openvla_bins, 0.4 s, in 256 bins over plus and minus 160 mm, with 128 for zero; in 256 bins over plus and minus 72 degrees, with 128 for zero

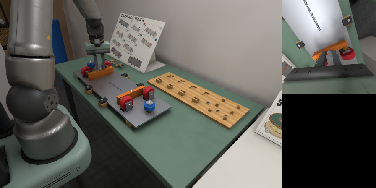R -208 -142 880, -1 84 55, -94 17 -28, 22. Base. Camera 423, 1 -84 -55

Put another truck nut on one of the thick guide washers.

156 126 108 128 117 121 51 128 128 128
